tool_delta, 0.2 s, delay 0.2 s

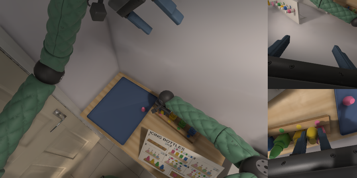R 132 1016 391, 0 100 0, -73 0 68, 28. L 47 258 323, 72 67 -18, -48 68 55, 110. Base. Camera 1169, -5 87 49, 100 6 0

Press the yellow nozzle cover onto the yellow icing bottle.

R451443482500500500491 L500500500 B500500500
